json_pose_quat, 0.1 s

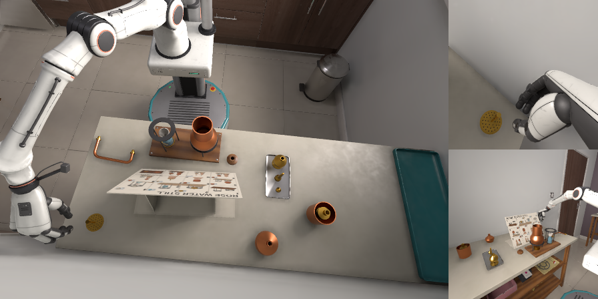R 872 -289 120, 9 1 -100, 99 11 9, 22, tips 21 45 177, 33 88 178, 9 88 178, -14 57 93, -30 55 84. Base. Camera 890 232 940, -36 3 -93, -3 100 5
{"arm": {"position": [0.872, -0.289, 0.120], "rotation": [0.032, 0.665, 0.745, 0.033], "gripper": 0.022, "thumb": [0.021, 0.045, 0.177], "index": [0.033, 0.088, 0.178], "middle": [0.009, 0.088, 0.178], "ring": [-0.014, 0.057, 0.093], "little": [-0.030, 0.055, 0.084]}, "base": [0.000, 0.000, 0.000]}

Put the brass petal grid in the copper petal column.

{"arm": {"position": [0.868, -0.270, 0.096], "rotation": [0.031, 0.665, 0.746, 0.032], "index": [0.034, 0.089, 0.178]}}
